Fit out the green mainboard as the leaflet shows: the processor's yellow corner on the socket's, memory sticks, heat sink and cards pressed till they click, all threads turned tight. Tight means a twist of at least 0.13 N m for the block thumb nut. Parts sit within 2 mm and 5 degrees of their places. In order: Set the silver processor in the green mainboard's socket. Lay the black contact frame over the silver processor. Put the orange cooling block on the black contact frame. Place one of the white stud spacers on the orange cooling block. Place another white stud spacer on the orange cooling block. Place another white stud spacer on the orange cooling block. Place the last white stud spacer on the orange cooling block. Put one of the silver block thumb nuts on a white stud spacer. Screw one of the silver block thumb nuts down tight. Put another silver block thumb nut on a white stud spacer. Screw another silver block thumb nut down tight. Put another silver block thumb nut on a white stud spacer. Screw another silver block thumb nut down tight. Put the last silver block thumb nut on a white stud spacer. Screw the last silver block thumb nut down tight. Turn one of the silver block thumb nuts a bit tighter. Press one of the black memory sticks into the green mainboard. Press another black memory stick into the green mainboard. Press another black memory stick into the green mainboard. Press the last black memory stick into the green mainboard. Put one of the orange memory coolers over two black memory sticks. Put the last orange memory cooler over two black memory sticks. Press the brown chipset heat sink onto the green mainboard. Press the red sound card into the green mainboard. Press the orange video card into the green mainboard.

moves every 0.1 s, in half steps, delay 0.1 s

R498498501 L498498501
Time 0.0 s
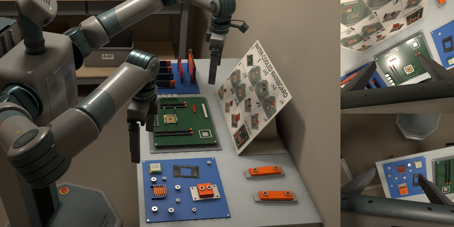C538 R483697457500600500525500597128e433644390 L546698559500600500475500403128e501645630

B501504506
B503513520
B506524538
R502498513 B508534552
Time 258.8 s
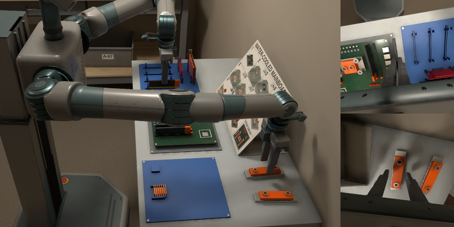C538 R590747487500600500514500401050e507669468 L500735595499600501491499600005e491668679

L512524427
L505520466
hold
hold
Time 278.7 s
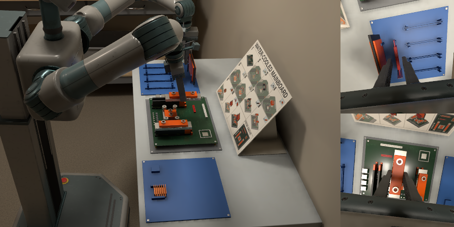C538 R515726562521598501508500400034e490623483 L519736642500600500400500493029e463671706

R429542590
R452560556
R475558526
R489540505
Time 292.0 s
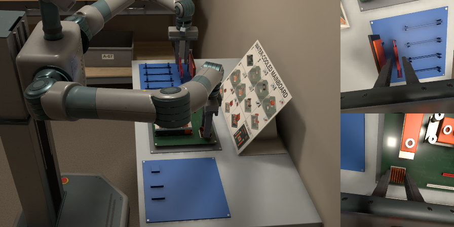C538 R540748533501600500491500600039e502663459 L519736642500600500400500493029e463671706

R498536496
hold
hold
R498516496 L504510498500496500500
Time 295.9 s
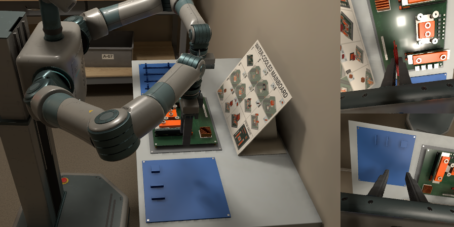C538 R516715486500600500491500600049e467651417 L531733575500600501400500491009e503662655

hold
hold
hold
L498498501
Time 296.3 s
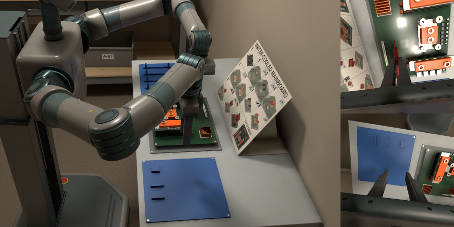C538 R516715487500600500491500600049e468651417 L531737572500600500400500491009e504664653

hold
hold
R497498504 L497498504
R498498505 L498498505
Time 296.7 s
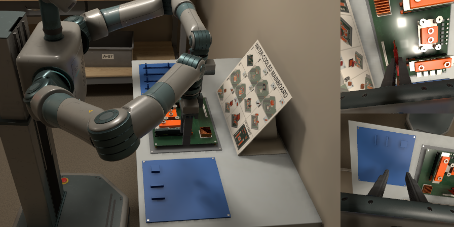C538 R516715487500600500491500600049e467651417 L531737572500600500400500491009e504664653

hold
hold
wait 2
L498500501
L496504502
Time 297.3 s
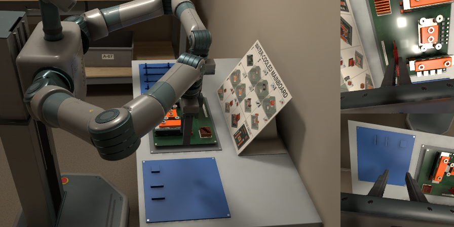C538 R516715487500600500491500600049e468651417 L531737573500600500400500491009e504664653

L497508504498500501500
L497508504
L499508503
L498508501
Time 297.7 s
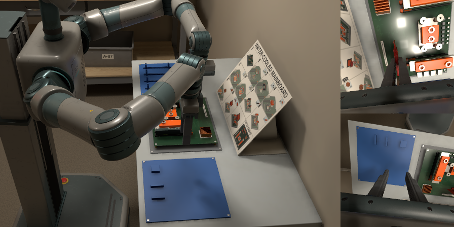C538 R516715487500600500491500600049e468651417 L531739573500600500400500491009e504666654

L498510501
L498510501
L498508501
hold
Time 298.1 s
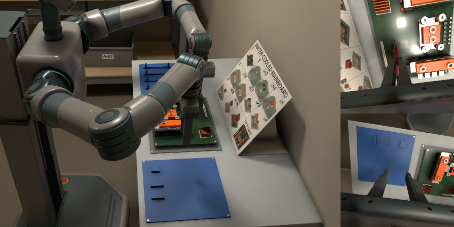C538 R516715487500600500491500600049e468651417 L531740573500600500400500491009e504667654

hold
L498512501
L496522502
L496530502
L496538502
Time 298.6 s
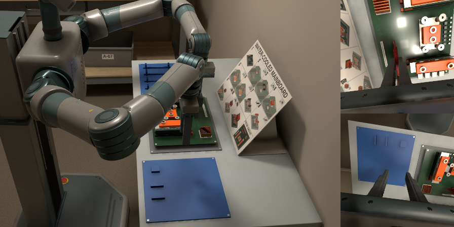C538 R516715487500600500491500600049e468651417 L531740573500600500400500491009e505667653

L499540503
hold
hold
L497546504
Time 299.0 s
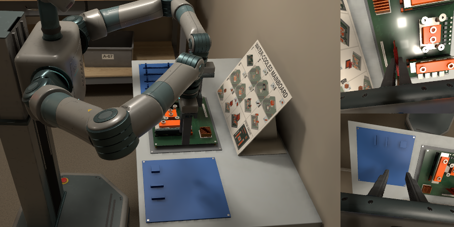C538 R516715487500600500491500600049e468651417 L531740573500600500400500491009e505667653

L497550504
hold
hold
L499524503
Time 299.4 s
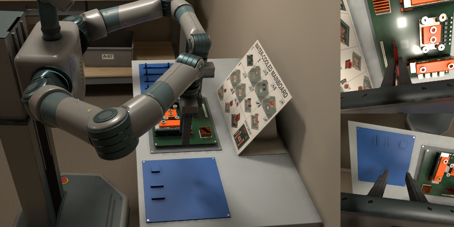C538 R516715487500600500491500600049e468651417 L531741573500600500400500491009e505668653

L497504504e498494501
L497500504e499492498
L497498504500500500511e500498500
Le502504499
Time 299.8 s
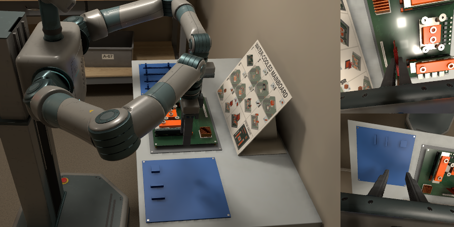C538 R516715487500600500491500600049e468651417 L531741573500600500400500491009e504667653

L496498502
hold
R496498502 L497494499
L498474501
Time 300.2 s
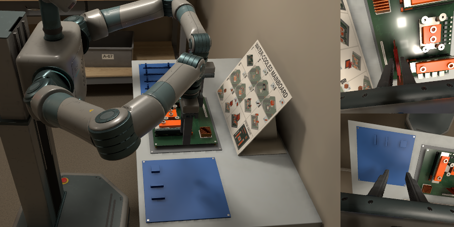C538 R516715487500600500491500600049e468651417 L531741573500600500400500491020e504667654

L499446503
L498416510
L497402521500500500514e483448511
L498412557e471454540
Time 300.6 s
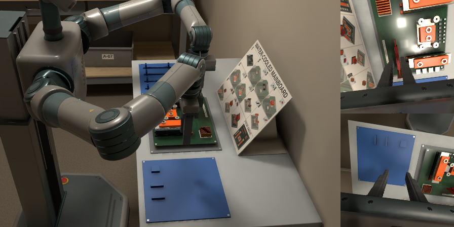C538 R516715487500600500491500600049e468651417 L531731574500600500400500491020e504663654

L498436598
L499466635
L499486653
L499498662e431522616
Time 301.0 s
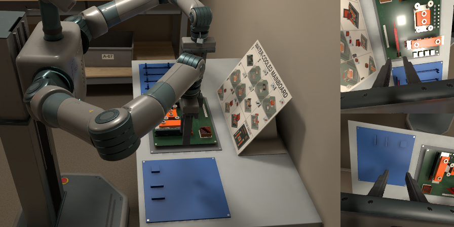C538 R516715487500600500491500600049e468651417 L531720591500600500400500491034e497657665

L498504660e425522609
L498504660e424522599
L497504658e424526590
L497504654e426526580
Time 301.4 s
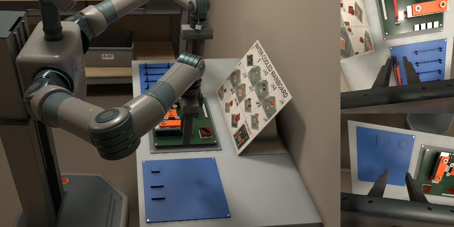C538 R516715487500600500491500600049e468651417 L532721619500600499400500491034e484661686

L498510642e431526568
L499524604
L499536561
L499530525
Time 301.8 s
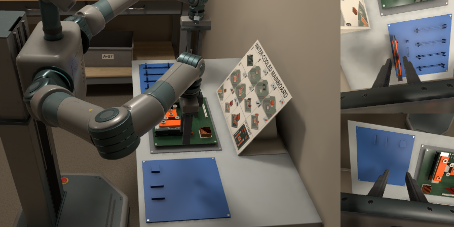C538 R516715488500600500491500600049e468651417 L532724641500600499400500490034e471666699

hold
hold
hold
hold
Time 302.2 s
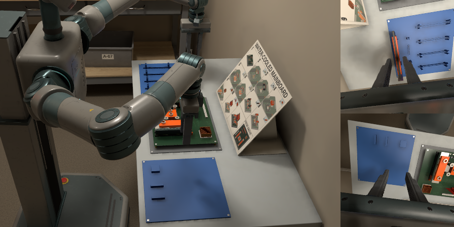C538 R516715487500600500491500600049e468651417 L532727643500600500400500491034e469668701

hold
hold
L496498497
L498498496
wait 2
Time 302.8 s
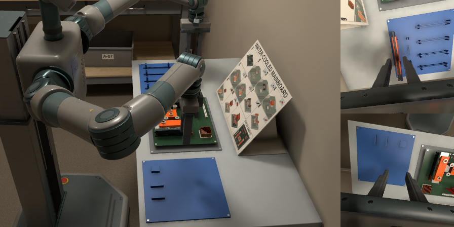C538 R516715487500600500491500600049e468651417 L532727643500600500400500491034e469668701

L497498499
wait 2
L497510499
L497520499
L497532499
L498534501
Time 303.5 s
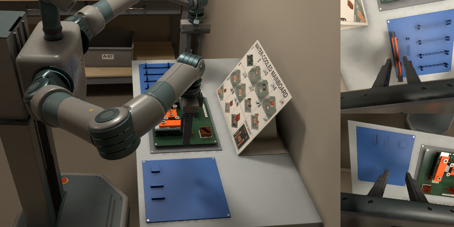C538 R516715487500600500491500600049e468651417 L532728643500600500400500491034e470668701

L498534501
L497530499
L497520499
hold
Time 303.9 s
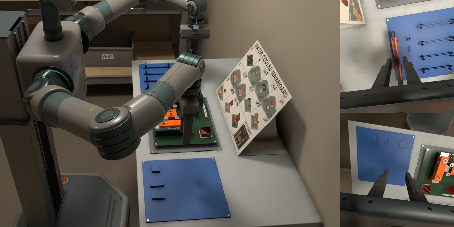C538 R516715487500600500491500600049e468651417 L532735643500600500400500491034e470671701

hold
L497498499500500500466
hold
hold
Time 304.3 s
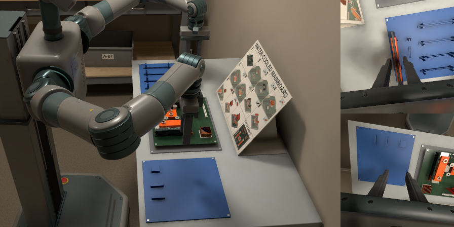C538 R516715487500600500491500600049e468651417 L532736643500600500400500491025e470672701

hold
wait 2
L498482501
L498464501
L499442498
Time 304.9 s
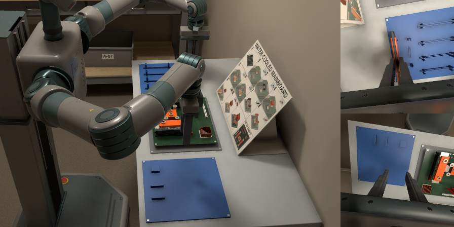C538 R516715487500600500491500600049e468651417 L532735643500600500400500491013e470672701

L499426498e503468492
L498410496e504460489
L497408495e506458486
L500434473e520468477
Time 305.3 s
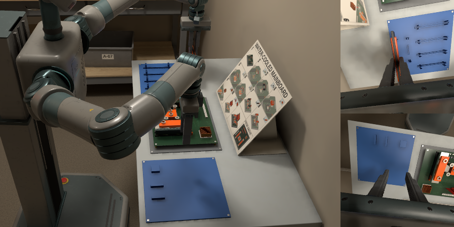C538 R516715487500600500491500600049e468651417 L532722643500600500400500491013e470667700

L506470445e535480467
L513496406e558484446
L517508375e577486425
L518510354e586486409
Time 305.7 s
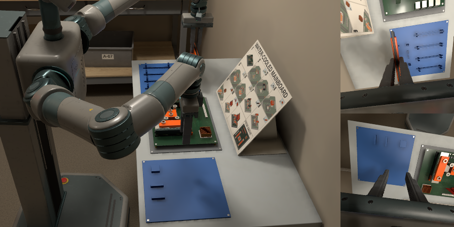C538 R516715488500600500491500600049e468651417 L533717632500600500400500490013e474662695

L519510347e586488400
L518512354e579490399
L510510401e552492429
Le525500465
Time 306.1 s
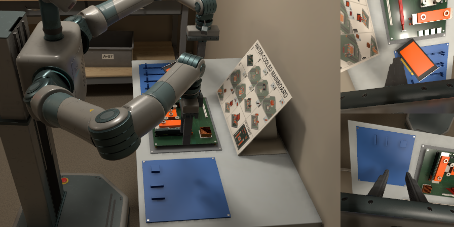C538 R516715487500600500491500600049e468651417 L537719606499600501400499490000e489659679

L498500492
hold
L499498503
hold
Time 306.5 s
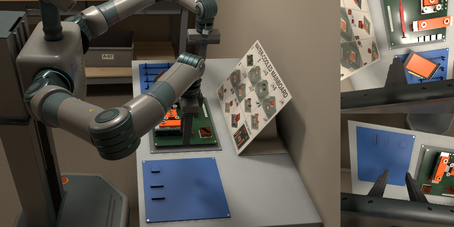C538 R516715487500600500491500600049e468651417 L537720603500600500400500490000e491659675

hold
L483510511496480497540
L465522524495458494540
L439540544494426492540
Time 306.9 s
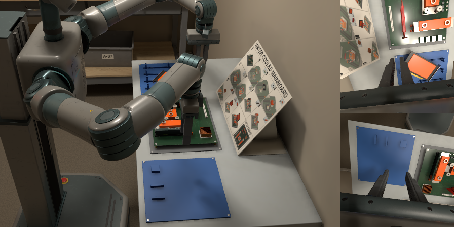C538 R516715487500600500491500600049e468651417 L536721604500600499401500485031e491659675

L422550555494406492540e440520580
L414558561494394492540e432520582
L418556559495398491534
L438550545497420490500
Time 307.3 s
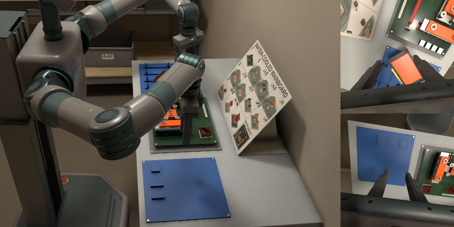C538 R516715487500600500491500600049e468651417 L524730613507600498424504435110e481662689

L459542530497448490500
L480526514499474494500
L491512505
hold
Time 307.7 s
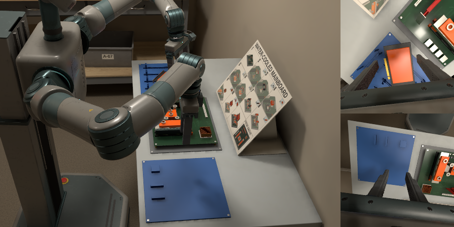C538 R516715487500600500491500600049e468651417 L517737619513599499448507415114e474666697

hold
hold
L498500501501500502500
L498506501
L500510500500498504500
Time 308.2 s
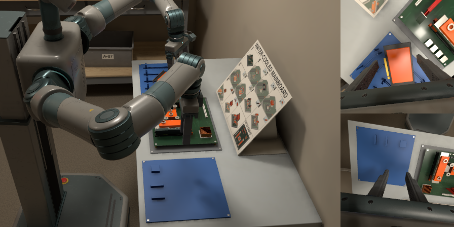C538 R516715487500600500491500600049e468651417 L517737619513599500449507414114e474666696

L499512498501498506500
L499512498501500506500
L499512498502500504500
L500512500501500502500
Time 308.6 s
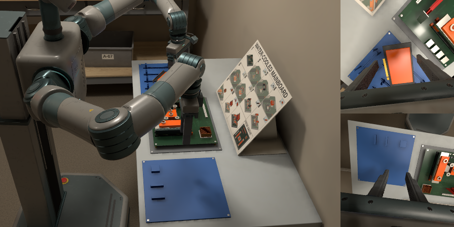C538 R516715487500600500491500600049e468651417 L517739618509600500449505414114e475667695

L500512500501500502500
L498512501
L497512499501500502500
L500512500
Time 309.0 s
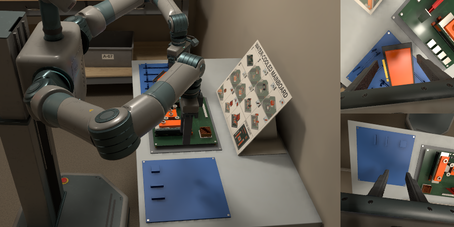C538 R516715487500600500491500600049e468651417 L517742619508600501449505414114e476668695

L500512500
L500512500
L500512500
L498512501
